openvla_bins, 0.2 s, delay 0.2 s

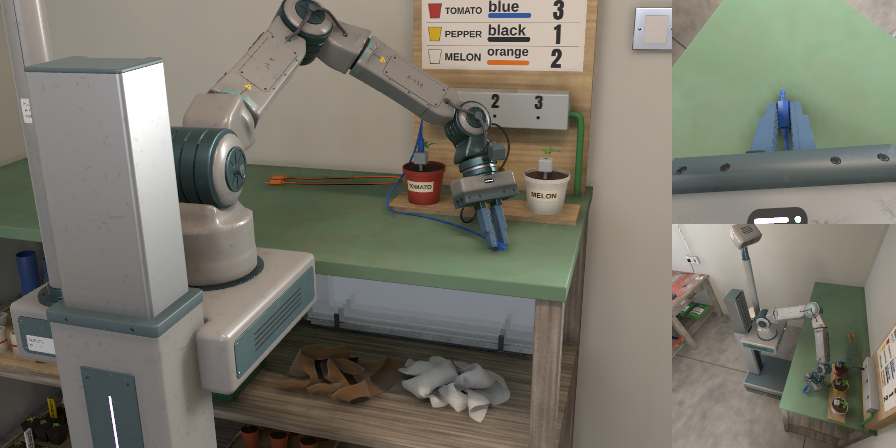R 292 30 1448, 22 97 -15, -93 16 -33, 13. Base. Camera 540, -4 -94 -33

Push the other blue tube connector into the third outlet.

127 113 123 128 126 128 0 128 128 128
